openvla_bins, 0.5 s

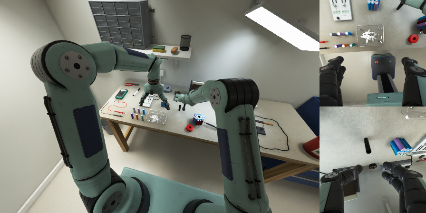R 186 -54 960, -6 -1 100, -95 -31 -6, 53, tips 0 -39 177, 15 37 178, -15 37 178. L -35 -11 743, 0 70 72, 97 18 -17, 152, tips 0 92 177, 15 -91 178, -15 -91 178. Camera 780, 0 -70 -72

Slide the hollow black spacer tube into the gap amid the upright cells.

130 154 155 128 128 128 53 128 133 128 128 124 128 128 124 128 128 128 128 128 128 128 255 128 128 128 128 128 128 128 128 128
